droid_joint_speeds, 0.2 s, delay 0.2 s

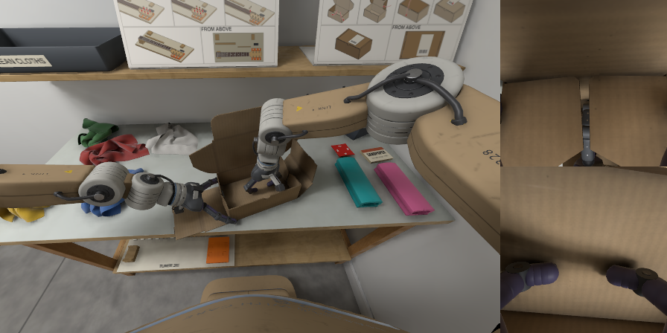R joints 101 -3 -120 76 -60 12 58, 436 -62 801, 7 4 -100, -39 92 1, 38, tips 0 -29 130, 0 26 130. L joints 83 42 -113 114 -15 -10 -16, 385 62 823, 23 -73 -65, 95 30 1, 126, tips 0 81 142, 0 -77 144. Torso joints 441. Base. Head -3 49. Camera 104 -2 1307, 66 -3 -75, -5 -100 0

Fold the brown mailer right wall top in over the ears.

[0.00, 0.00, 0.00, 0.00, 0.00, 0.00, 0.00, 0.63, 0.000, 0.000, 0.000, 0.000, 0.000, 0.000, 0.00, 0.00, 0.00, 0.00, 0.00, 0.00, 0.00, 0.00, 0.000, -0.018, 0.004, 0.000, 0.032, 0.009, 0.000, 0.000, 0.000, 0.00, 0.00, 0.00]
